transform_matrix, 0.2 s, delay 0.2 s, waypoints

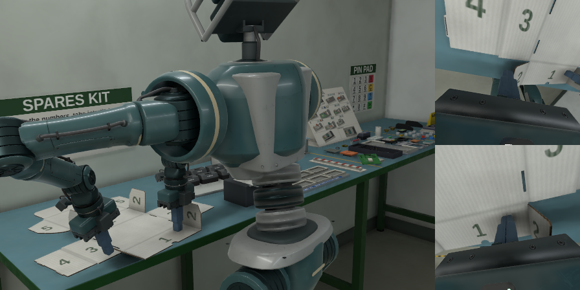R 315 -44 815, 1 -1 -100, 1 -100 1, 0. L 314 212 844, 0 -32 -95, 0 -95 32, 0. Base. Camera -562 891 1346, 60 -77 -22, -79 -61 -2
right matrix: 1.000 0.007 0.006 0.315 0.007 -1.000 -0.009 -0.044 0.006 0.009 -1.000 0.815; gripper: 0.000
left matrix: 1.000 0.002 0.001 0.314 0.003 -0.946 -0.324 0.212 0.000 0.324 -0.946 0.844; gripper: 0.000
base: 0.000 0.000 0.000

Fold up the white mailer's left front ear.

right matrix: 1.000 0.008 -0.003 0.315 0.008 -1.000 -0.001 -0.044 -0.003 0.001 -1.000 0.815; gripper: 0.005
left matrix: 1.000 0.001 0.001 0.314 0.001 -0.946 -0.323 0.212 0.001 0.323 -0.946 0.845
